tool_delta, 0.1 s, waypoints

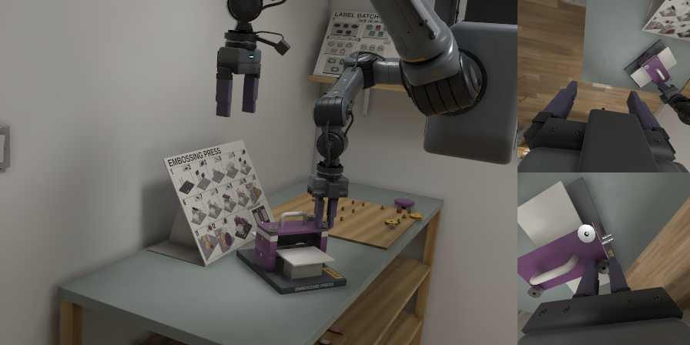R 208 469 1497, 0 100 1, 97 0 23, 22. L -33 159 1237, 0 100 0, 47 0 88, 94. Base. Camera 1459, 2 23 97, 100 -8 0

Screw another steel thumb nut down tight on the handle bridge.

R500499499501500533478 L500500501 B499500500
